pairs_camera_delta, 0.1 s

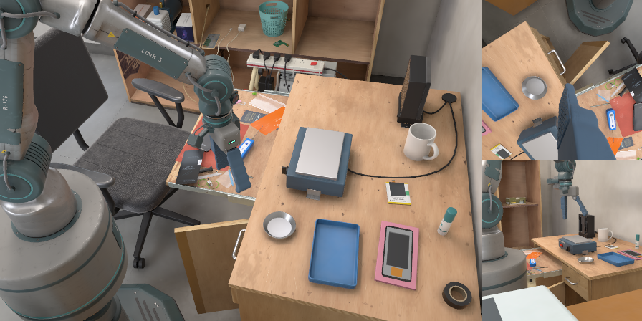R -41 10 1057, 5 69 72, -49 -61 62, 90. Camera 1115, -6 -69 -72

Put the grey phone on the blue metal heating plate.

position x=+1 y=+16 z=+17
